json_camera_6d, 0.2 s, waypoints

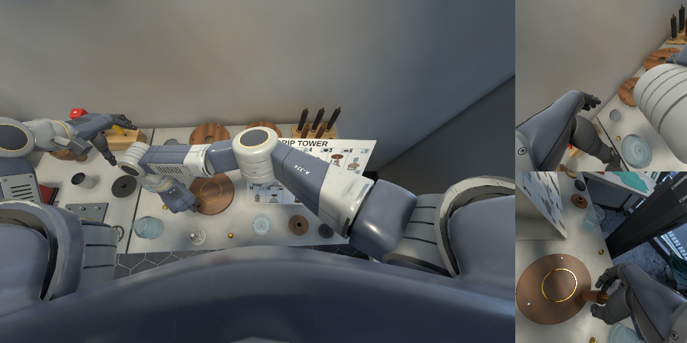R -242 93 651, -18 22 96, 67 74 -5, 30, tips 15 24 125, 24 69 126, 7 69 125, -10 40 66, -22 39 59. L -387 -80 532, 1 36 93, -22 91 -35, 96, tips 15 12 123, 21 -106 124, 4 -106 125, -13 -107 122, -28 -104 102. Base. Head -3 66. Camera 767, 0 -41 -91
{"right": {"position": [-0.242, 0.093, 0.651], "rotation": [0.719, -0.633, 0.286, 0.670, 0.741, -0.046], "gripper": 0.030, "thumb": [0.015, 0.024, 0.125], "index": [0.024, 0.069, 0.126], "middle": [0.007, 0.069, 0.125], "ring": [-0.010, 0.040, 0.066], "little": [-0.022, 0.039, 0.059]}, "left": {"position": [-0.387, -0.080, 0.532], "rotation": [0.976, 0.199, -0.086, -0.216, 0.913, -0.346], "gripper": 0.096, "thumb": [0.015, 0.012, 0.123], "index": [0.021, -0.106, 0.124], "middle": [0.004, -0.106, 0.125], "ring": [-0.013, -0.107, 0.122], "little": [-0.028, -0.104, 0.102]}, "base": [0.000, 0.000, 0.000], "head": [-0.051, 1.150]}

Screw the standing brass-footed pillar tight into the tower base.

{"right": {"position": [-0.242, 0.093, 0.651], "rotation": [0.721, -0.631, 0.284, 0.668, 0.743, -0.046], "gripper": 0.022, "thumb": [0.015, 0.030, 0.125], "index": [0.024, 0.063, 0.126], "middle": [0.007, 0.064, 0.125], "ring": [-0.010, 0.040, 0.066], "little": [-0.021, 0.039, 0.059]}, "left": {"position": [-0.387, -0.079, 0.532], "rotation": [0.976, 0.199, -0.085, -0.216, 0.913, -0.346], "gripper": 0.096, "thumb": [0.015, 0.012, 0.123], "index": [0.021, -0.106, 0.124], "middle": [0.004, -0.106, 0.125], "ring": [-0.013, -0.107, 0.122], "little": [-0.028, -0.104, 0.102]}, "base": [0.000, 0.000, 0.000], "head": [-0.050, 1.150]}
